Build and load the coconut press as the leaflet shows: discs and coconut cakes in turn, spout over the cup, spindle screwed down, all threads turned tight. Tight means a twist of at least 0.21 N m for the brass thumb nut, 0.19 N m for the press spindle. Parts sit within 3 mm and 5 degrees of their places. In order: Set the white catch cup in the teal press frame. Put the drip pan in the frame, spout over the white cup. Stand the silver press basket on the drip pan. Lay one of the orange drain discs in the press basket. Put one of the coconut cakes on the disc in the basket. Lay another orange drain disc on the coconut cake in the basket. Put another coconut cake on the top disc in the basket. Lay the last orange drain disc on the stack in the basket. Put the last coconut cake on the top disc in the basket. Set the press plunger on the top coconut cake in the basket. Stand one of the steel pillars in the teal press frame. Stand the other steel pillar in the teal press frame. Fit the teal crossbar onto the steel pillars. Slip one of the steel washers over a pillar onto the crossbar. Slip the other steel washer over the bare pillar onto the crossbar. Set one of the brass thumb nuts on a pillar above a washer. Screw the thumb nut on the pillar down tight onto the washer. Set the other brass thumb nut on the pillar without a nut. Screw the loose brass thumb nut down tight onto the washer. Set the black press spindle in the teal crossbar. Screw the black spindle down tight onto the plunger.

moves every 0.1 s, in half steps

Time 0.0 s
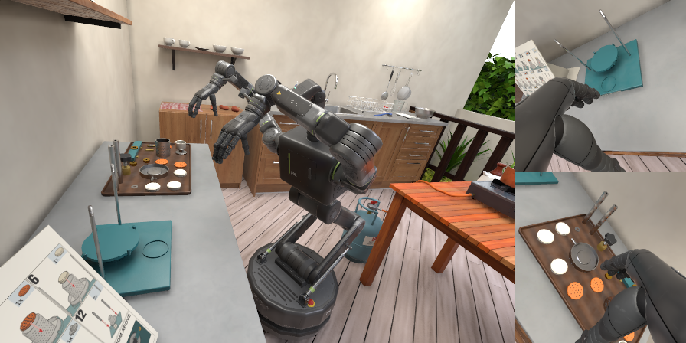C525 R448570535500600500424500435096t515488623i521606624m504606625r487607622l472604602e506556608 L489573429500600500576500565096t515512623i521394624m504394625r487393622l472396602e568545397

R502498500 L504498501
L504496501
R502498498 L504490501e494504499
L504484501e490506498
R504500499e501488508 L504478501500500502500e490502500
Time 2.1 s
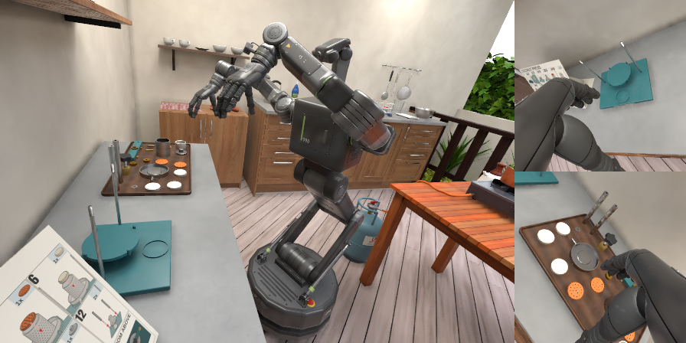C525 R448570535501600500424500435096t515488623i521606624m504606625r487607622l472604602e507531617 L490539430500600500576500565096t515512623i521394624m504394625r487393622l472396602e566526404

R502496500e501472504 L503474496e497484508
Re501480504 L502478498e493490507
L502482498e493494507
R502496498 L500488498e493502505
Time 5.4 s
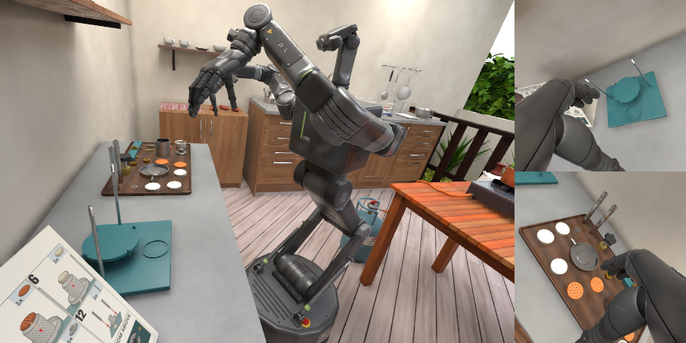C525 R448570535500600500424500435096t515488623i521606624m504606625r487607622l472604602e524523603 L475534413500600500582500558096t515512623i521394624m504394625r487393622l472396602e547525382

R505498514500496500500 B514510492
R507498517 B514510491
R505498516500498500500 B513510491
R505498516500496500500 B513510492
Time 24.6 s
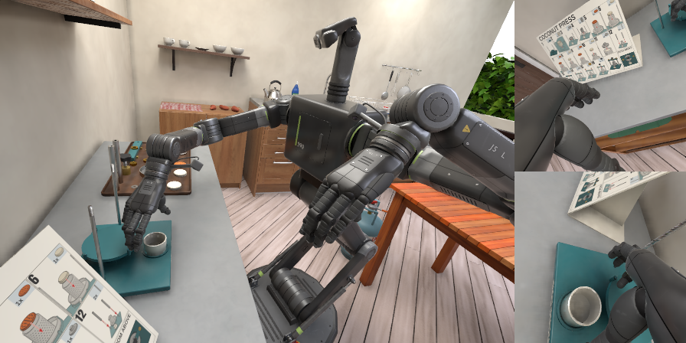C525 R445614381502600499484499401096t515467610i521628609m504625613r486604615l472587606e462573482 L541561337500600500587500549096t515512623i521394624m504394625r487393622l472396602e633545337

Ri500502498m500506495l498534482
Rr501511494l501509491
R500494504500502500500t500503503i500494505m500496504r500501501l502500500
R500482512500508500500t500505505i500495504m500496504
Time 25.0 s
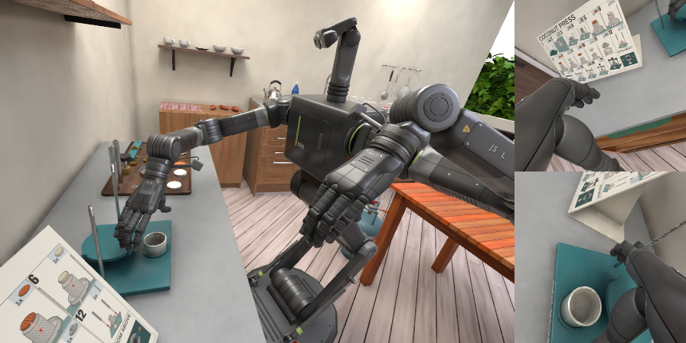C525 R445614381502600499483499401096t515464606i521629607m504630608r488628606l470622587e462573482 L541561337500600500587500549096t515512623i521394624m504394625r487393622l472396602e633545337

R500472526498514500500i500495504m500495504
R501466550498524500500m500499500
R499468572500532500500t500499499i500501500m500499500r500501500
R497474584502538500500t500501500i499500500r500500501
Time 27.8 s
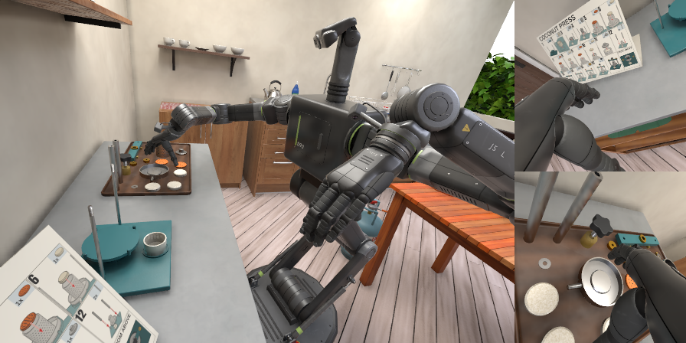C525 R416608480500600500413500550096t515469612i521624612m504625613r488625610l471620589e466568541 L541561337500600500587500549096t515512623i521394624m504394625r487393622l472396602e633545337

R453520565500538500500
R451526565500538500500
R453534561500538500500
R465542543502530500500
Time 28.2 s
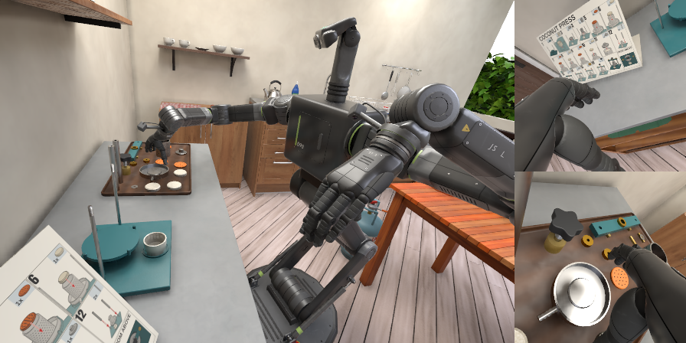C525 R406613494500600499431501572096t515469612i521624612m504625613r488625610l471620589e467570542 L541561337500600500587500549096t515512623i521394624m504394625r487393622l472396602e633545337

R478542524502520500500
R490532508500510500500
R496518502500504502500
R500508500
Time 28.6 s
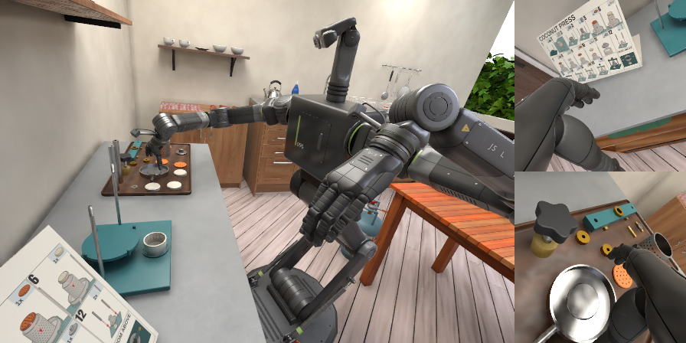C525 R403620497500600500438500579096t515469612i521624612m504625613r488625610l471620589e467572540 L541561337500600500587500549096t515512623i521394624m504394625r487393622l472396602e633545337

hold
hold
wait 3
R500500498
hold
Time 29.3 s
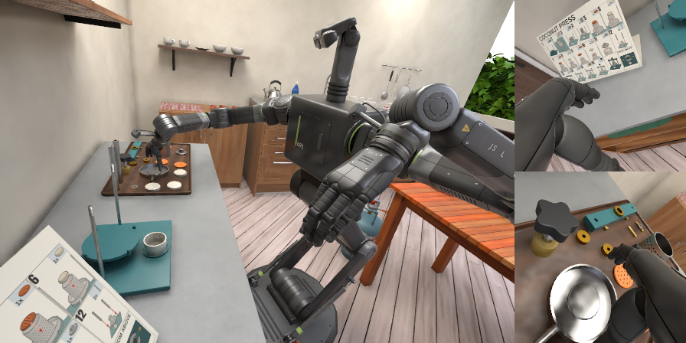C525 R403621497500600500438500579096t515469612i521624612m504625613r488625610l471620589e467573540 L541561337500600500587500549096t515512623i521394624m504394625r487393622l472396602e633545337

hold
hold
R502512500
R502526500
R502538500e500506498
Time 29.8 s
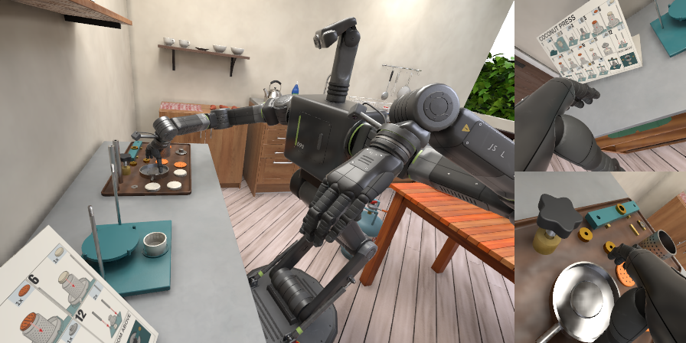C525 R403624496500600500438500578096t515469612i521624612m504625613r488625610l471620589e467574539 L541561337500600500587500549096t515512623i521394624m504394625r487393622l472396602e633545337

R500538500
R500528502
R500516500
hold
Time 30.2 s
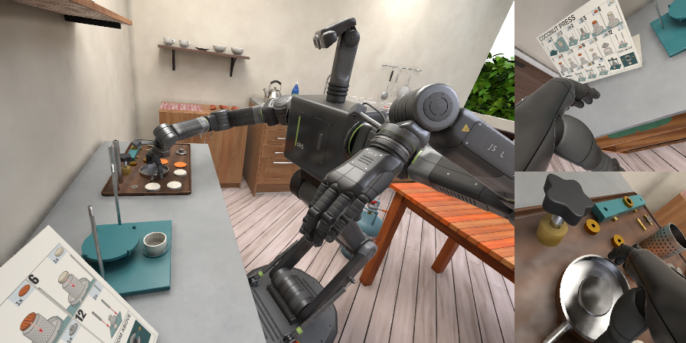C525 R403630496500600500438500578096t515469612i521624612m504625613r488625610l471620589e467575539 L541561337500600500587500549096t515512623i521394624m504394625r487393622l472396602e633545337

hold
hold
Rt500505503i500495504m500495504r500494504l501495505
hold
Ri500495504m500494504r500494504l501495505
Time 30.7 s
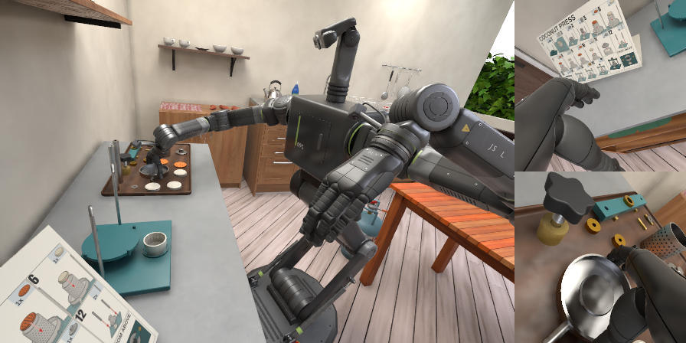C525 R403630496500600500438500578096t515471613i521622614m504622616r488622612l471618592e467575539 L541561337500600500587500549096t515512623i521394624m504394625r487393622l472396602e633545337

Ri500499500m500494504r500495503l501495504
Rt500501501i500501499m500495504r500495503l500495504
Rt500502501m500497502r500496503l500495504
Rt500503502m500500499r500496503l500495504
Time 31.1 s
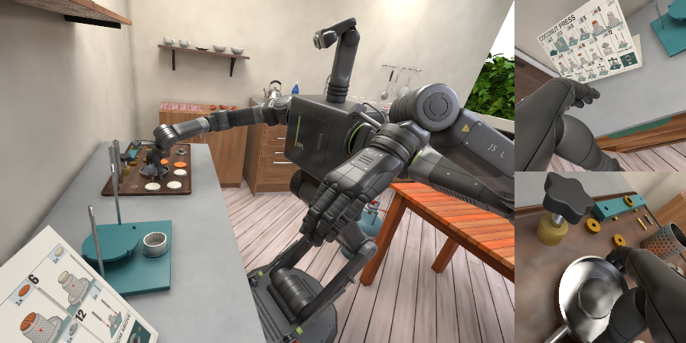C525 R403630496500600500438500579096t515475616i521621615m504616620r488615617l472611598e467575539 L541561337500600500587500549096t515512623i521394624m504394625r487393622l472396602e633545337

Rt500504502m500501498r500496503
Rt500504503r500495503l500494504
Rt500504503r500494503l500494504
Rt500504502r500500499
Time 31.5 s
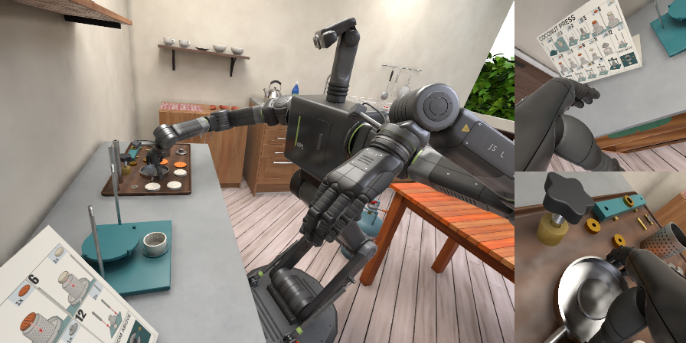C525 R403630496500600500438500578096t515480619i521621614m504617618r488610620l472604603e467575539 L541561337500600500587500549096t515512623i521394624m504394625r487393622l472396602e633545337

Rt500504502r500502499l500497502
Rt500505503i500499501m500501500r500505497
Rt500513504i500494503m500497501l500510493
Rt500526505i500488505m500494502l500510493
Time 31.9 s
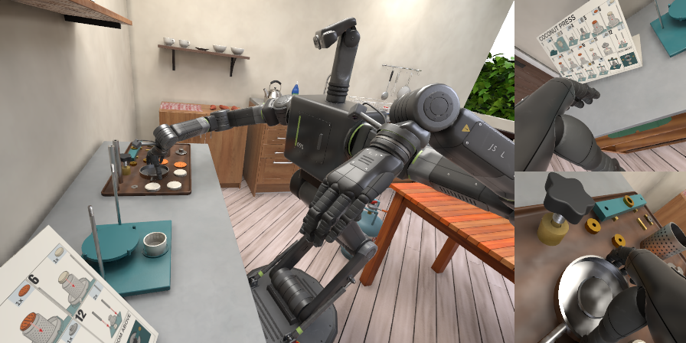C525 R403630496500600500438500578096t515483621i521621615m504618618r488613618l472601604e467575539 L541561337500600500587500549096t515512623i521394624m504394625r487393622l472396602e633545337

Rt501535503i500484505m500490502r500498501
Rt500530502i499485505m500489502r500496501
Rt500528503i499484506m500488503r500494502
Rr500496501
Rt500528503
hold
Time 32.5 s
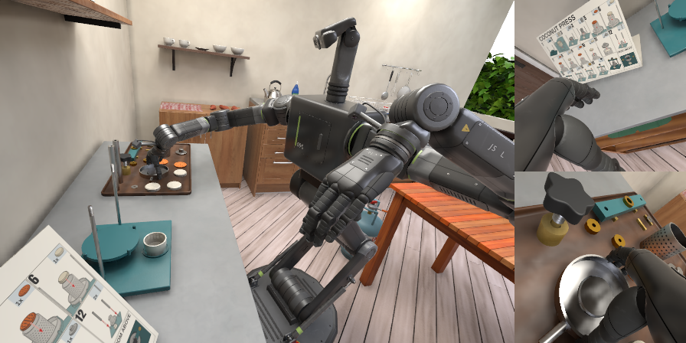C525 R403630496500600500438500578096t515490622i521618616m504617619r487613618l473608600e467575539 L541561337500600500587500549096t515512623i521394624m504394625r487393622l472396602e633545337

R500490500
R502474500498498500500
R510454496500492500500
R524442486500480500500
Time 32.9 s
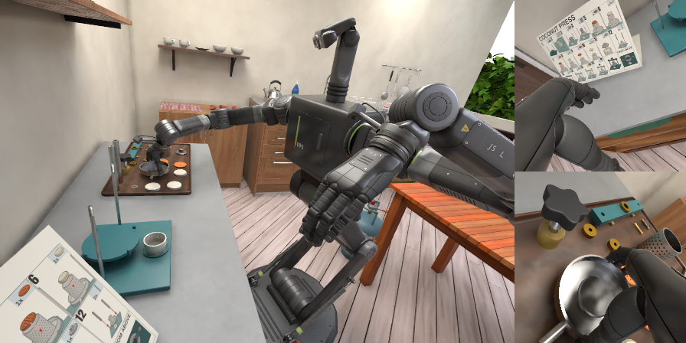C525 R404624496500600500435500576096t515490622i521618616m504617619r487613618l473608600e467573540 L540561337500600500587500549096t515512623i521394624m504394625r487393622l472396602e633545337

R538434471500470500500
R549430461500464500500
R553434455500462498500
R551440455500462498500t499529502m501489502r501497501
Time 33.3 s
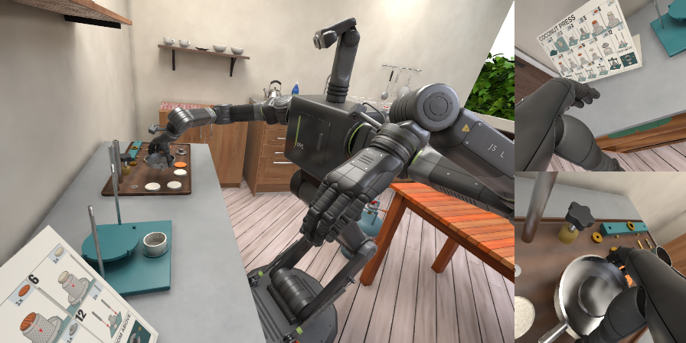C525 R415611487500600500417500556096t515490622i521618616m504617619r487613618l472608600e468569545 L541561337500600500587500549096t515512623i521394624m504394625r487393622l472396602e633545337

R547444453500460500500
R545448453500460500500
R545448449500460498500e494482500
R541450447500460498500e490480492
